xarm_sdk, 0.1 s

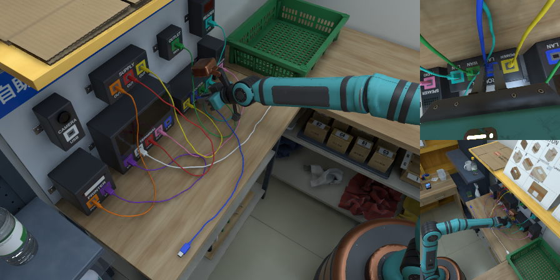R 942 -179 54, 80 -13 -59, 16 99 1, 16. Camera 551 615 906, 26 -57 -78, -91 -42 0
arm.set_servo_cartesian([942.0, -179.2, 54.0, 179.5, 54.0, 170.2])
arm.set_gripper_position(122)

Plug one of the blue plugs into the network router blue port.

arm.set_servo_cartesian([947.1, -180.0, 54.3, 179.5, 54.0, 170.2])
arm.set_gripper_position(3)
